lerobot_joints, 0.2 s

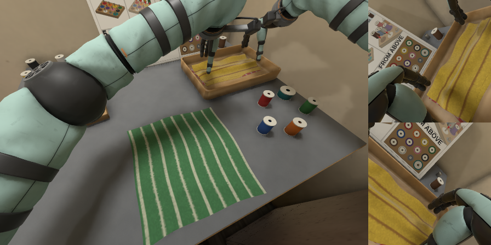R joints 114 58 -66 62 105 -80 39, 779 -225 83, 0 -1 -100, 97 24 0, 78, tips 12 -7 104, 18 82 105, 3 85 105. L joints 119 18 -55 54 83 -108 93, 717 -71 81, 0 0 -100, -100 -4 0, 79, tips 12 7 104, 18 -85 105, 3 -85 105. Torso joints 53. Base. Head 0 28. Camera 306 -2 315, 60 0 -80, 0 -100 0
{"right_j1.pos": 113.7, "right_j2.pos": 58.3, "right_j3.pos": -66.1, "right_j4.pos": 61.6, "right_j5.pos": 104.6, "right_j6.pos": -79.8, "right_j7.pos": 39.1, "right_grip.pos": 96, "right_thumb_x.pos": 12.2, "right_thumb_y.pos": -6.8, "right_thumb_z.pos": 104.3, "right_index_x.pos": 17.7, "right_index_y.pos": 81.8, "right_index_z.pos": 105.2, "right_middle_x.pos": 3.4, "right_middle_y.pos": 85.3, "right_middle_z.pos": 104.9, "left_j1.pos": 119.5, "left_j2.pos": 18.0, "left_j3.pos": -54.9, "left_j4.pos": 54.2, "left_j5.pos": 83.0, "left_j6.pos": -108.1, "left_j7.pos": 92.8, "left_grip.pos": 99, "left_thumb_x.pos": 12.5, "left_thumb_y.pos": 7.0, "left_thumb_z.pos": 104.2, "left_index_x.pos": 17.5, "left_index_y.pos": -85.0, "left_index_z.pos": 105.3, "left_middle_x.pos": 3.5, "left_middle_y.pos": -85.1, "left_middle_z.pos": 105.4, "t1.pos": 53.0, "forward.pos": 0.0, "left.pos": 0.0, "turn_left.pos": 0.0, "pan.pos": 0.0, "tilt.pos": 28.0}

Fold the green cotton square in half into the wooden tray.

{"right_j1.pos": 114.4, "right_j2.pos": 62.7, "right_j3.pos": -66.1, "right_j4.pos": 71.4, "right_j5.pos": 106.8, "right_j6.pos": -82.4, "right_j7.pos": 44.7, "right_grip.pos": 82, "right_thumb_x.pos": 13.2, "right_thumb_y.pos": 4.2, "right_thumb_z.pos": 106.3, "right_index_x.pos": 17.7, "right_index_y.pos": 74.8, "right_index_z.pos": 106.2, "right_middle_x.pos": 3.4, "right_middle_y.pos": 82.3, "right_middle_z.pos": 105.9, "left_j1.pos": 118.7, "left_j2.pos": 25.7, "left_j3.pos": -56.7, "left_j4.pos": 70.3, "left_j5.pos": 92.8, "left_j6.pos": -118.3, "left_j7.pos": 106.4, "left_grip.pos": 88, "left_thumb_x.pos": 12.5, "left_thumb_y.pos": 0.0, "left_thumb_z.pos": 106.2, "left_index_x.pos": 17.6, "left_index_y.pos": -81.0, "left_index_z.pos": 106.3, "left_middle_x.pos": 3.5, "left_middle_y.pos": -84.1, "left_middle_z.pos": 105.4, "t1.pos": 52.2, "forward.pos": 0.1, "left.pos": 0.0, "turn_left.pos": 0.0, "pan.pos": 0.0, "tilt.pos": 28.0}
